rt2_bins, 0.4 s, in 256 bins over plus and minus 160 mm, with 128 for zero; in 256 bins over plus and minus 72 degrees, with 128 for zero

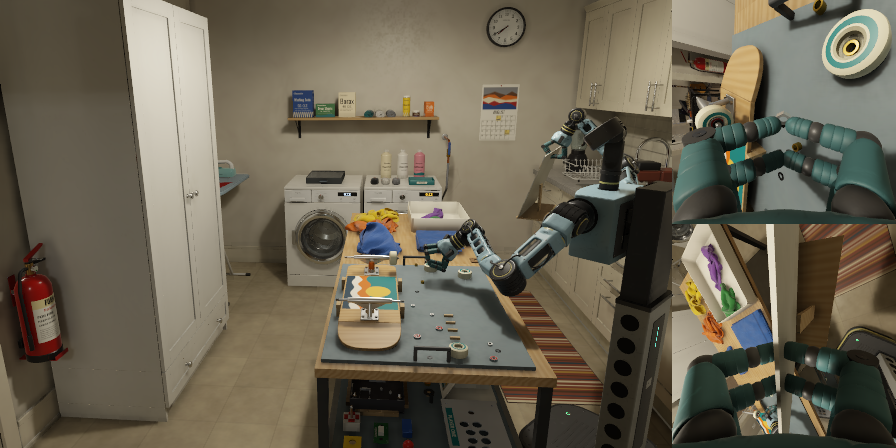R 483 -418 410, 42 13 -90, -86 -27 -44, 0, tips 19 -7 107, 19 6 108, -19 6 108, -19 -7 108. L 537 369 73, 62 42 -66, -38 -58 -72, 3, tips 19 9 109, 19 -10 110, -19 -6 108, -19 6 108. Base. Camera -633 1809 738, 74 -62 -26, -65 -76 -1

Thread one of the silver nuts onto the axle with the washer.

0 128 128 128 128 128 128 255 128 128 128 128 128 128 128 128 128 128 128 128 134 146 133 135 111 133 255 128 128 128 128 128 128 128 128 128 128 128 128 128 128 128
